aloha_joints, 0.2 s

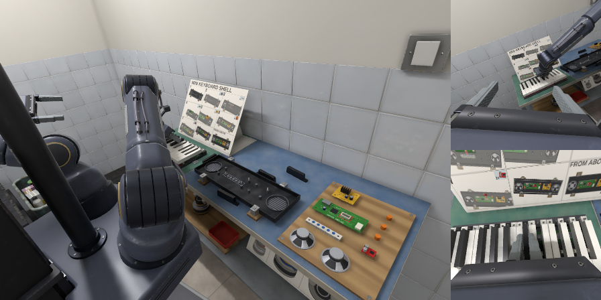R joints -52 83 -1 52 -56 57 -83, 537 237 47, 58 -14 -80, -25 -97 -1, 11. L joints -21 -53 -74 105 17 71 59, 216 487 296, 87 -44 -22, -49 -78 -38, 110. Torso joints 529. Base. Camera -137 -533 546, 70 51 -51, 54 -84 -10
[-0.369, -0.921, -1.290, 1.837, 0.293, 1.240, 1.031, 1.00, -0.903, 1.451, -0.018, 0.916, -0.977, 1.000, -1.449, 0.10, 0.529, 0.000, 0.000, 0.000]

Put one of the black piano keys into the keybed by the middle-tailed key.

[-0.369, -0.921, -1.290, 1.837, 0.293, 1.240, 1.031, 1.00, -0.903, 1.454, -0.019, 0.915, -0.977, 1.000, -1.449, 0.24, 0.528, 0.000, 0.000, 0.000]
